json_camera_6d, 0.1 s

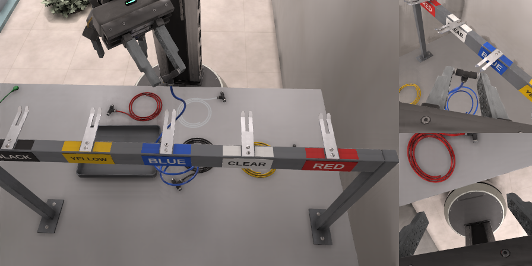R -206 -212 841, 3 55 84, -99 -10 9, 110. L -51 -94 478, 51 86 4, -82 49 -30, 35. Camera 714, -3 -55 -84
{"right": {"position": [-0.206, -0.212, 0.841], "rotation": [-0.131, 0.832, -0.539, -0.991, -0.095, 0.093], "gripper": 0.110}, "left": {"position": [-0.051, -0.094, 0.478], "rotation": [0.276, -0.121, -0.954, -0.816, 0.495, -0.299], "gripper": 0.035}}

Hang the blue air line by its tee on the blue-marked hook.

{"right": {"position": [-0.206, -0.212, 0.841], "rotation": [-0.131, 0.832, -0.539, -0.991, -0.095, 0.093], "gripper": 0.110}, "left": {"position": [-0.051, -0.086, 0.475], "rotation": [0.265, -0.117, -0.957, -0.821, 0.494, -0.287], "gripper": 0.025}}
